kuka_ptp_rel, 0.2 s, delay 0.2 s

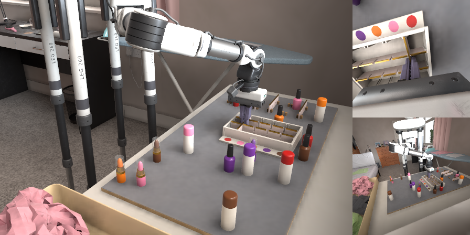R joints 33 97 -106 120 88 -72 -22, 617 177 51, 0 1 -100, -95 -31 0, 2. Torso joints 632. Base. Camera 1224 -638 540, -69 59 -43, 65 76 0

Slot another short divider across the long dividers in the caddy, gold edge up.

GRIP(12.8)
